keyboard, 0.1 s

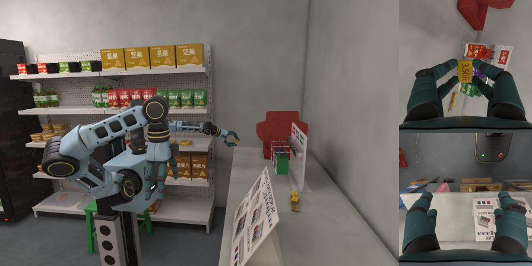R -118 309 624, 0 100 0, 20 0 98, 112, tips 19 -66 131, 19 66 131, -19 66 131, -19 -66 131. L 231 467 1558, 86 49 17, 48 -87 9, 23, tips 19 18 130, 19 -21 130, -19 -20 131, -19 19 131. Base. Camera 701, -1 25 97, 100 4 0

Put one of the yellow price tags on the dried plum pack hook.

L> d24 f2 s10 e3 l5 x15
